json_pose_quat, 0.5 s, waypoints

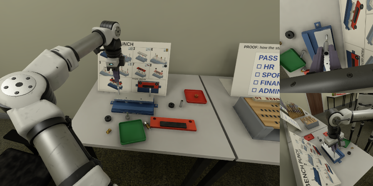R 791 163 153, 0 -1 -100, 100 -2 0, 13. Base. Head 5 40. Camera 255 7 516, 76 6 -64, 8 -100 0
{"arm": {"position": [0.791, 0.163, 0.153], "rotation": [0.003, 0.715, 0.699, -0.001], "gripper": 0.013}, "base": [0.000, 0.000, 0.000], "head": [0.080, 0.699]}

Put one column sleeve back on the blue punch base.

{"arm": {"position": [0.792, 0.163, 0.145], "rotation": [0.007, 0.712, 0.702, -0.003], "gripper": 0.003}, "base": [0.000, 0.000, -0.001], "head": [0.065, 0.701]}
